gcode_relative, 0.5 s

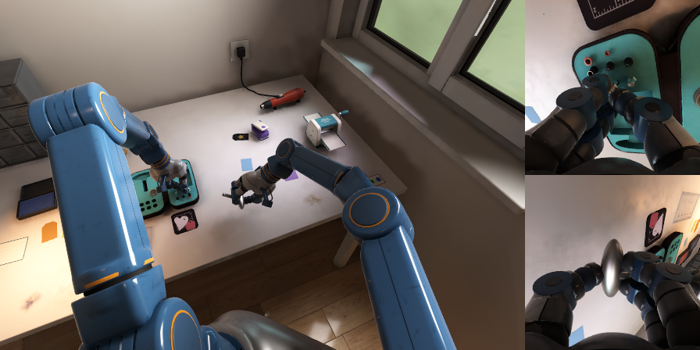R 467 272 67, -35 56 -75, -40 64 66, 15, tips 0 -20 115, 16 18 117, -15 18 117. L 440 484 54, 13 -20 -97, -47 85 -23, 0, tips 0 8 116, 17 -10 120, -16 -4 118. Camera 51 30 753, 59 25 -77, 39 -92 0

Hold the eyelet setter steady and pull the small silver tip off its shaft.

T1 G91 G1 X0.0 Y0.0 Z0.0 A0.0 B0.0 C0.0 S0.7
T2 G91 G1 X0.4 Y0.1 Z0.5
